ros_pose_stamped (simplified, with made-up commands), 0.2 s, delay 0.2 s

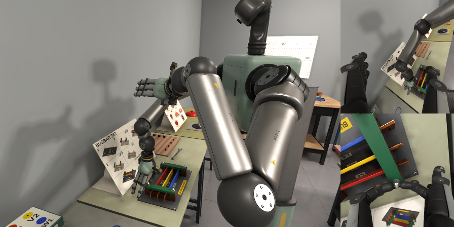R 485 -58 898, 0 1 -100, 63 78 1, 11, tips 0 -16 129, 23 86 142, 0 13 131, -23 79 145. L 431 48 1382, 37 -85 -37, -88 -21 -42, 126, tips 0 76 145, 23 -74 147, 0 -74 147, -23 -74 147. Base. Camera 395 782 1548, -2 -95 -31, -100 2 1
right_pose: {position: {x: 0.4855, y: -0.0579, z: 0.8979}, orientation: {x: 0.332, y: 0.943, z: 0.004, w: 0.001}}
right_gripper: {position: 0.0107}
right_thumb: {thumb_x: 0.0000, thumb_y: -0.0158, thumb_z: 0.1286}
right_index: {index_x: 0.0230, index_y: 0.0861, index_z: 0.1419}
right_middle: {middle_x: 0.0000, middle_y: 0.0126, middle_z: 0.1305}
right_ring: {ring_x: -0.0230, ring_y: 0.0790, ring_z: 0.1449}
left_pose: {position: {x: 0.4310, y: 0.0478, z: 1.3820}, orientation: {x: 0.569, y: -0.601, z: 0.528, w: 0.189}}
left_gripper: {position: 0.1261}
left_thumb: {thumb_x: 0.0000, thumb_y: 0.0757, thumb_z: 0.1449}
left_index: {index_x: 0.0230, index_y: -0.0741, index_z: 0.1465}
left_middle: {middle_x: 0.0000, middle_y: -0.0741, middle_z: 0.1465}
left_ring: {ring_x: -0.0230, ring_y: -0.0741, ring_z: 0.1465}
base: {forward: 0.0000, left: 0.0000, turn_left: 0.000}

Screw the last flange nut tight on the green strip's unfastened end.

right_pose: {position: {x: 0.4841, y: -0.0585, z: 0.8846}, orientation: {x: 0.465, y: 0.885, z: 0.002, w: 0.000}}
right_gripper: {position: 0.0000}
right_thumb: {thumb_x: 0.0000, thumb_y: 0.0040, thumb_z: 0.1153}
right_index: {index_x: 0.0230, index_y: 0.0888, index_z: 0.1401}
right_middle: {middle_x: 0.0000, middle_y: -0.0165, middle_z: 0.1075}
right_ring: {ring_x: -0.0230, ring_y: 0.0788, ring_z: 0.1450}
left_pose: {position: {x: 0.4334, y: 0.0482, z: 1.3812}, orientation: {x: 0.570, y: -0.601, z: 0.528, w: 0.189}}
base: {forward: 0.0000, left: 0.0001, turn_left: 0.001}
